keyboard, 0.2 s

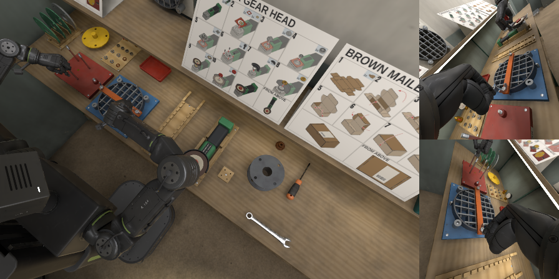R -334 836 408, 0 100 0, -34 0 94, 0, tips 18 37 67, 15 40 105, 5 37 63, -9 34 56, -19 33 51. L -610 838 609, 28 96 0, -96 28 0, 0, tips 18 -37 68, 15 -37 104, 5 -37 63, -9 -34 56, -19 -32 50. Base. Camera 1013, 2 94 34, 100 -2 0

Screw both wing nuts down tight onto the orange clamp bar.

esc
